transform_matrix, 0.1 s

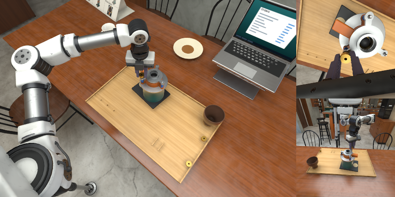R 728 87 935, -1 0 -100, 56 -83 0, 23. Base. Camera 385 -250 1537, 38 34 -86, 64 -77 -2
matrix: 0.828 0.561 -0.009 0.728 0.561 -0.828 -0.002 0.087 -0.009 -0.003 -1.000 0.935; gripper: 0.023
base: 0.000 0.000 0.000

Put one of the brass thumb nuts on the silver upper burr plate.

matrix: 0.996 0.088 -0.002 0.729 0.088 -0.996 -0.005 0.087 -0.002 0.004 -1.000 0.935; gripper: 0.018
